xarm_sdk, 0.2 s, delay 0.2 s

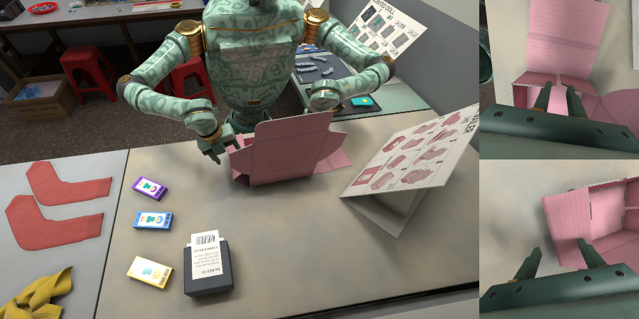R 532 -160 104, -2 32 -95, -6 95 32, 71. L 507 132 81, 2 0 -100, 100 0 2, 29. Base. Camera 989 -172 681, -60 6 -79, 15 99 -3
right.set_servo_cartesian([531.8, -160.0, 104.3, 161.4, 0.0, -176.4])
right.set_gripper_position(552)
left.set_servo_cartesian([507.3, 131.7, 81.5, 178.8, 0.2, 89.9])
left.set_gripper_position(225)
base.move(0.0, 0.0, 0.0)

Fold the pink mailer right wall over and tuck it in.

right.set_servo_cartesian([531.0, -128.4, 86.4, 149.4, 0.1, -176.5])
right.set_gripper_position(697)
left.set_servo_cartesian([507.8, 131.7, 75.3, 179.3, 0.4, 89.8])
left.set_gripper_position(238)
